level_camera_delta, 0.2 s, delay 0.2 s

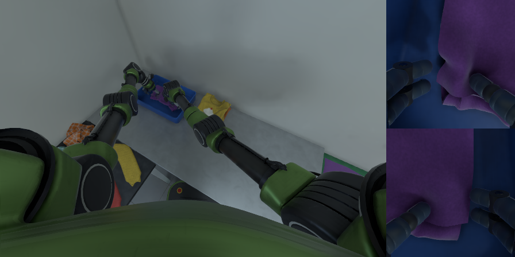R -122 752 584, 21 97 10, 80 -11 -59, 41, tips 0 -30 146, 12 28 146, -12 28 146. L -300 751 690, -8 96 27, 94 16 -29, 39, tips 0 28 145, 12 -27 146, -12 -28 146. Base. Head 5 62. Camera 784, 0 88 47, 100 0 0

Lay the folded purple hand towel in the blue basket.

R506502496497501495472t500517495i500487497m500487497 L493502504503499505496t500497500i500502500m500503500 B500500500
